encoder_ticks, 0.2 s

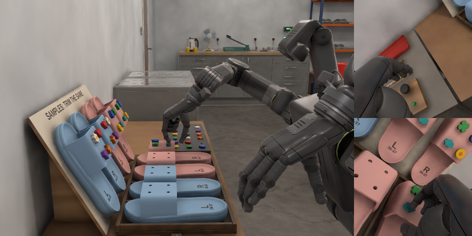R joints 139 53 -104 123 76 -76 73, 517 -183 92, 3 1 -100, 100 -1 3, 15, tips 15 25 124, 15 67 125, 6 44 75, -10 40 66, -22 39 60. L joints 135 97 -67 123 99 -101 27, 357 420 185, 0 0 -100, -100 0 0, 96, tips 15 12 123, 21 -106 124, 4 -106 125, -13 -107 122, -28 -104 102. Torso joints 106. Base. Camera 530 909 432, -2 -97 -24, -100 2 0
3635,2653,859,3452,2910,1187,2880,15,15,25,124,15,67,125,6,44,75,-10,40,66,-22,39,60,3586,3146,1285,3442,3170,895,2357,96,15,12,123,21,-106,124,4,-106,125,-13,-107,122,-28,-104,102,106,0,0,2048

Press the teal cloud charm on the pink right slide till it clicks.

3635,2650,859,3448,2929,1180,2873,16,15,25,124,15,68,126,6,43,74,-10,40,66,-21,39,60,3589,3143,1288,3440,3172,892,2358,96,15,12,123,21,-106,124,4,-106,125,-13,-107,122,-28,-104,102,105,0,0,2048
